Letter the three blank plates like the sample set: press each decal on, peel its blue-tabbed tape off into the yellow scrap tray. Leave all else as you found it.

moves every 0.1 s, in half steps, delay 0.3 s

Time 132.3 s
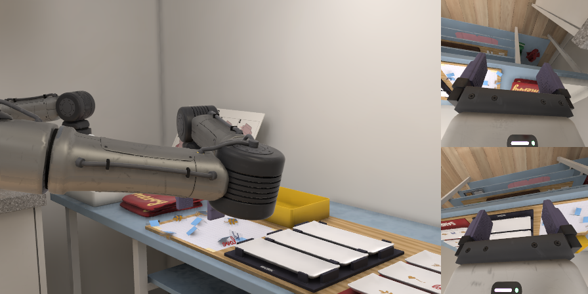C510 R486584527500600500436500577094e506548449 L408581593500600500436500577094e329544611

hold
B503500502
B512500507
B524500514
B537500521
B547499527
B556497533
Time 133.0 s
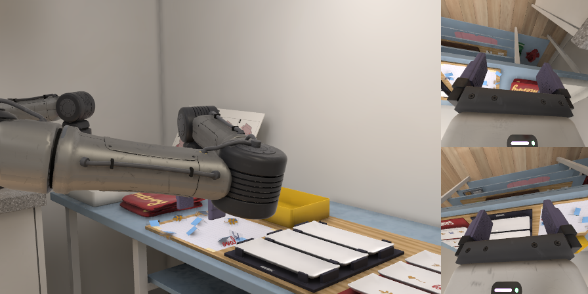C510 R487585530500600500435500576094e508548451 L408581595500600500435500576094e329544612

B562496537
B566495539
B568493540
B567490540
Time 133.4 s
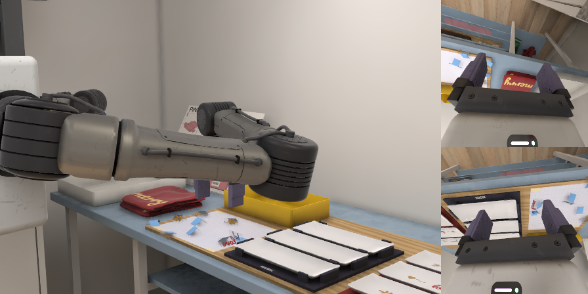C510 R499584556500600500428500569094e528548480 L415581613500600500428500569094e334544623

B563489539
B558489536
B550489531
B540489525
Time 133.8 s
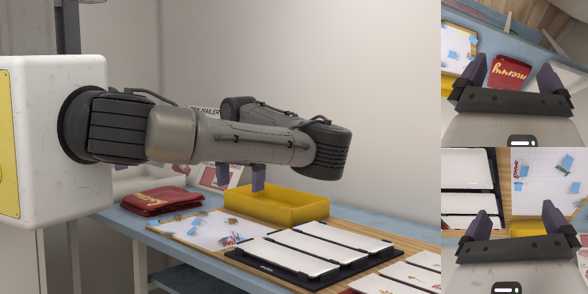C510 R512584586500600500421500561094e549548514 L422581633500600500420500561094e340544633

B530491519
B519495513
B508498506
hold
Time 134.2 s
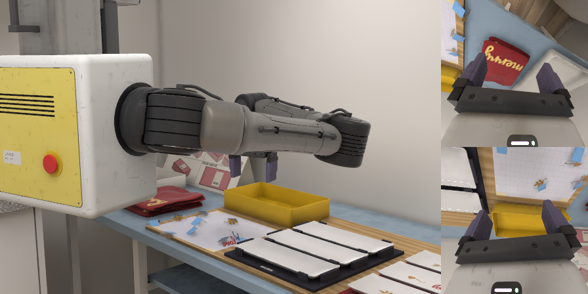C510 R519584604500600500416500555094e559548532 L425581645500600500416500555094e344544638

hold
hold
hold
hold
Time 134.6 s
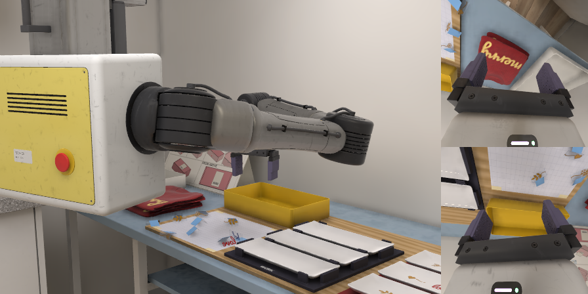C510 R519584607500600500416500554094e563548539 L425581646500600500416500553094e344544639

hold
R486508503504504495460 L487494505
R469518509510508488500 L468486512
R439534517519514479500 L438474523
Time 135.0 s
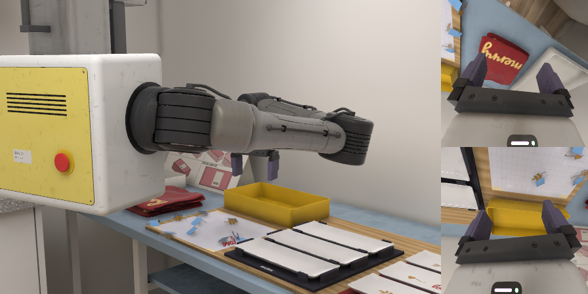C510 R519584607500600500416500554094e563548539 L425581646500600500416500553094e344544639

R414548526528518470500 L413466533
R396558530534522465500 L398458538
R388560532539524462500 L395456540
R395562531541524466500 L397456539
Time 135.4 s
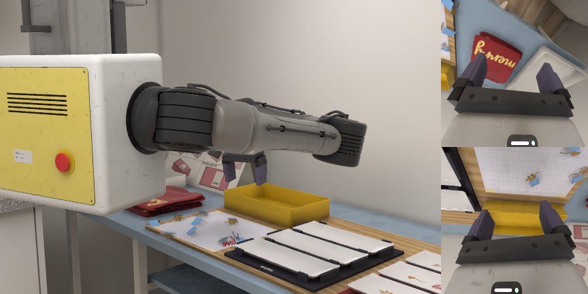C510 R511589610511599509420504560081e560550542 L417577650500600500416500554094e339542637

R406558527537520472500e409536569 L405460535
R438550520526514480500e431530544 L429470527
R467534515516508487500e458520524 L454482516
R492520506 L479492508
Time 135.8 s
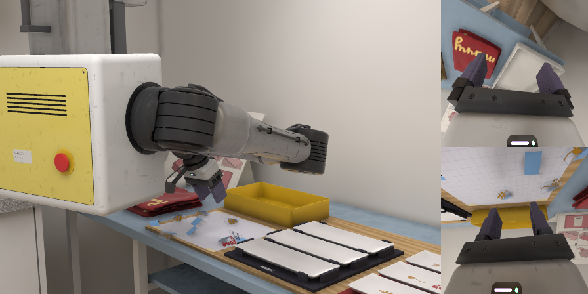C510 R490602616538588530432504573054e544558558 L396568658500600500416500554094e323536627

hold
hold
hold
R504512503501500502500
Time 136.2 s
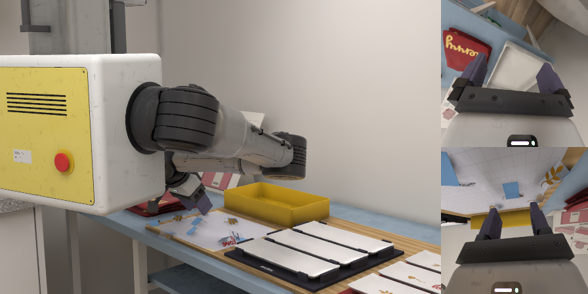C510 R483608619547581536436502577054e534563565 L387565661500600500416500554094e317534621

R505526506504500503500
R508534507
R507532505
R505520504
hold
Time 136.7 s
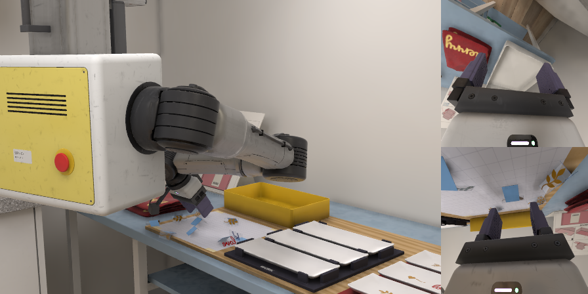C510 R484611620546581537436500577054e534565563 L387565661500600500416500553094e317534622

R500500500
R500500500500500500484
hold
hold
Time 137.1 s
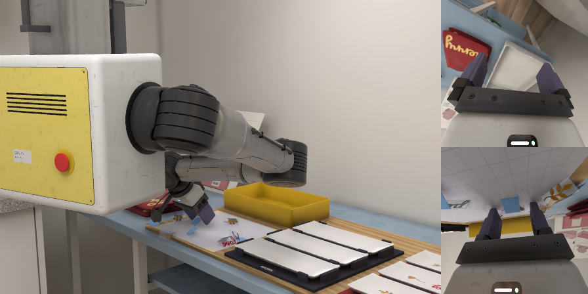C510 R485615620545581537436500577054e534567563 L387565661500600500416500553094e317534622

hold
hold
hold
R500500500500500500497
hold
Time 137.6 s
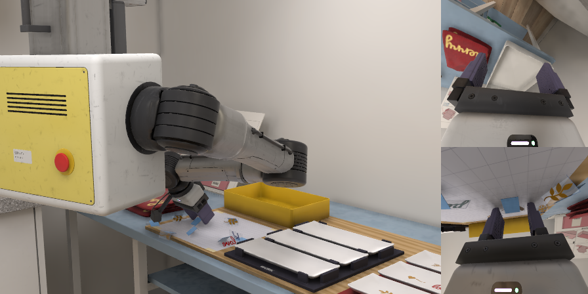C510 R485615620546581537436500577040e534567563 L387565661500600500416500553094e317534622

hold
R503486496
R509472491497500504500
R528466475490500512500e539478480
R548472458482500522500
R569480438473500531500
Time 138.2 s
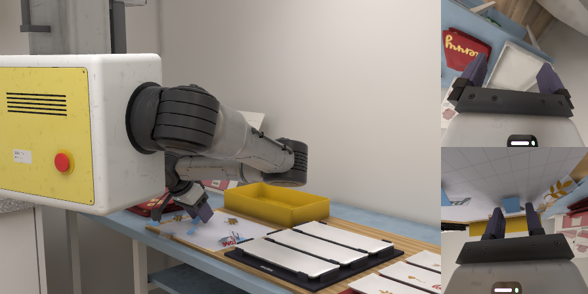C510 R485613620545581537436500577039e534566563 L387565661500600500416500553094e317534622

R581488425469500536500
R587494415464500540500e591490393
R592498411464500543500e586486382
R595496409462500544500
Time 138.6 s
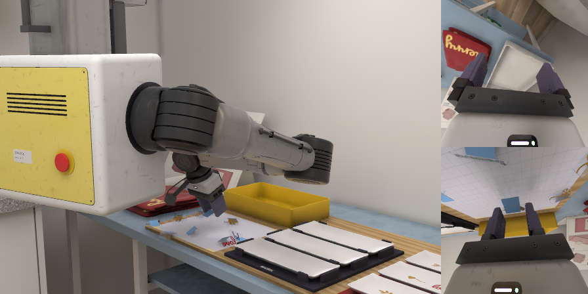C510 R496608610530592525436500577039e546563554 L387565661500600500416500554094e317534622

R597496408462500544500
R595496409463502546500
R592496413464502543500
R584498422466500540500
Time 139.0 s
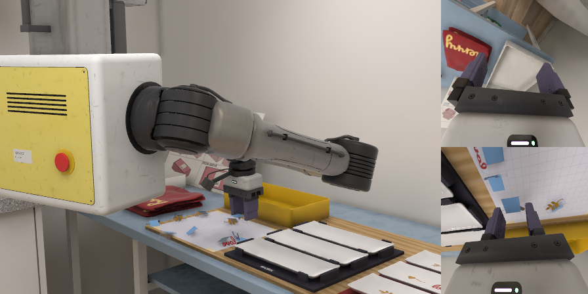C510 R517607589497600497436500577039e566560525 L387565661500600500416500553094e317534621

R571502432471500535500
R559510443476500528500
R550518452480500522500
R533524468487500514500
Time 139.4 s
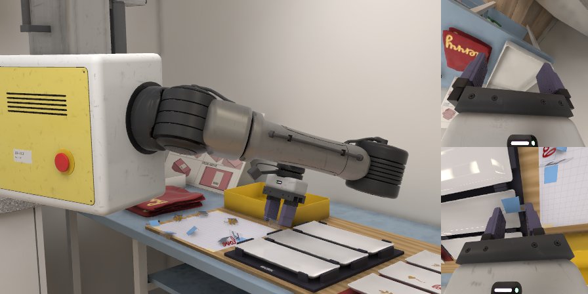C510 R533606574471593476436500577039e571559510 L387565661500600500416500553094e317534621

R516528483493500508514
R504520495
hold
hold
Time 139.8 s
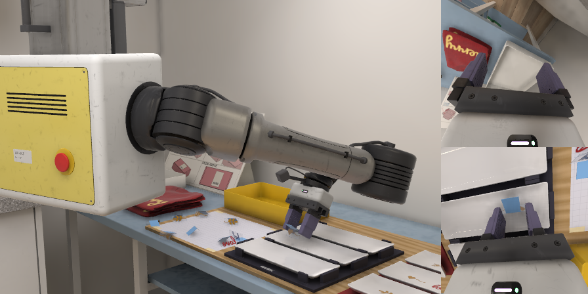C510 R541610566458584466437500577039e572559502 L387565661500600500416500553094e317534622

hold
hold
R500498500
R501484502
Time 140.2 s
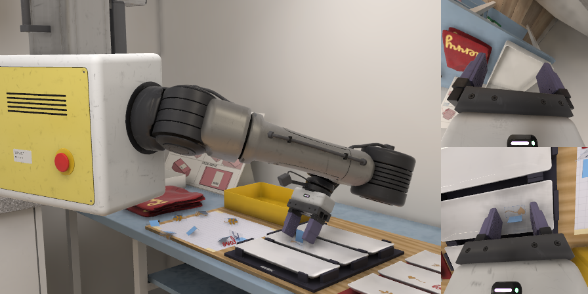C510 R542612565458584465437500577053e572560501 L387565661500600500416500553094e317534622

R505468504503496501500e506480504
R506462508513478503500
R506466508528458506461
R502480508538438508500
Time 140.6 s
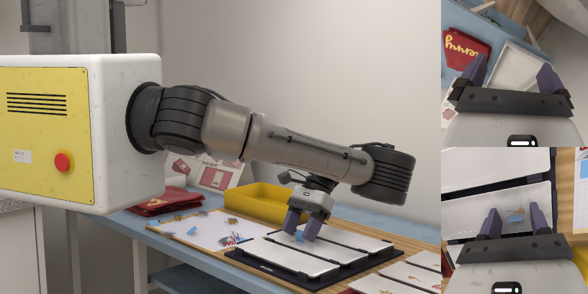C510 R542609566458584466436499577053e572558502 L387565661500600500416500553094e317534622

R499494507543426510500
R499502507544418507500
R499502507543416505500
R499502507539414502500
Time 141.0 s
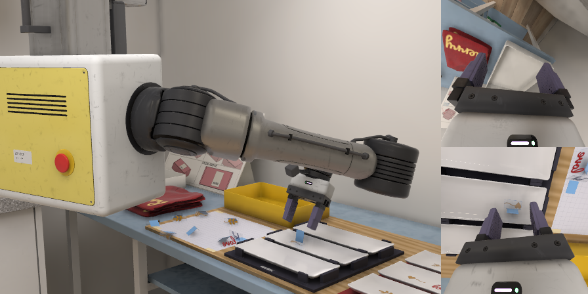C510 R543604568466590472412481543050e573556501 L387565661500600500416500553094e317534622

R499502507537414502500
R498504505533418499500e502492490
R498506505528424497500
R497508504520444494500 L500500500
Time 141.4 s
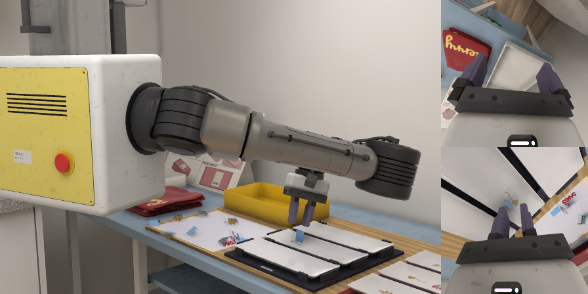C510 R542605569477595480404475487019e573557499 L387565661500600500416500553094e317534622

R499508503512464496500
R500506500505482497500
hold
R500500500500500500500
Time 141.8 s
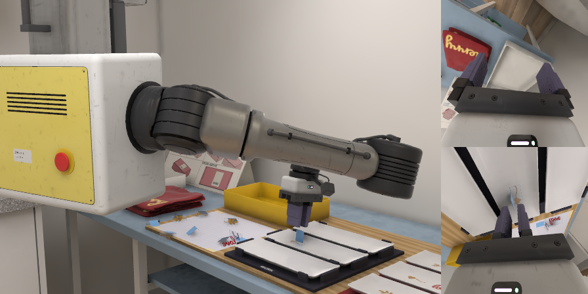C510 R542606570487599489422484439014e573556497 L387565661500600500416500553094e317534621

hold
R500502500
R496512497
R495522496
R494528496
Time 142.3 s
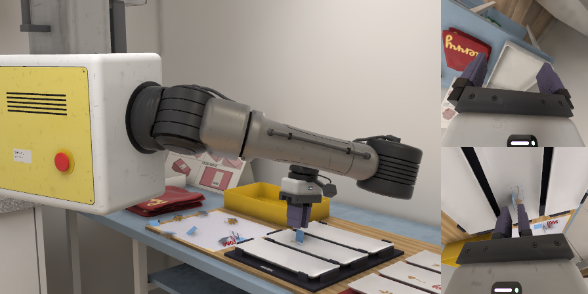C510 R542606570488599490424484437014e573556497 L387565661500600500416500553094e317534622

R496528497
R497518499
R499506498
hold
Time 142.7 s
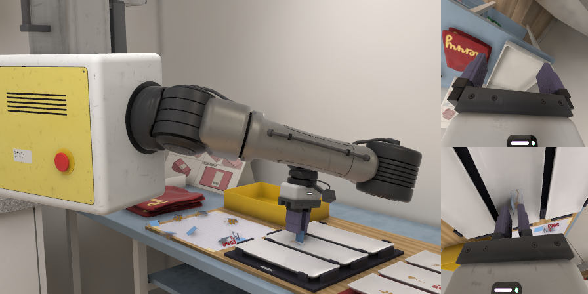C510 R541611569488599490424484437014e573558497 L387565661500600500416500553094e317534622

R500500500500500500485
hold
hold
hold
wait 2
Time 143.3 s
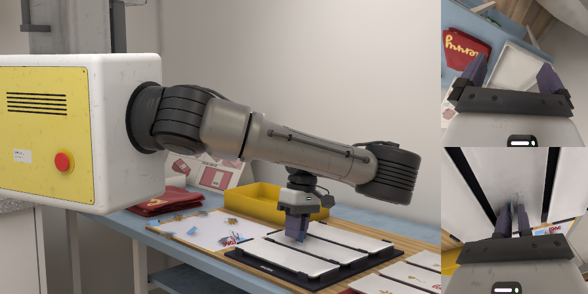C510 R541612569488599490424484437014e573558497 L387565661500600500416500553094e317534622

hold
hold
R500498500
R501496502502500499500
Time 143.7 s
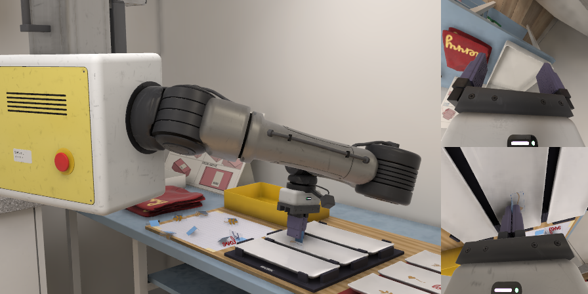C510 R541612569488599490424484437000e573558497 L387565661500600500416500553094e317534622

hold
R501498502502502499500
R501502502502502499500
R501508502
R500510500
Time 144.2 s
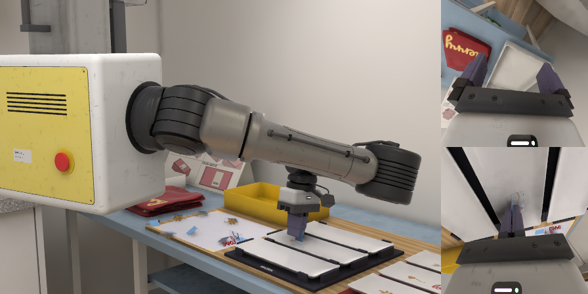C510 R541612569489599491424485437000e573558497 L387565661500600500416500553094e317534622

R500508500
hold
R499506498
R499494498
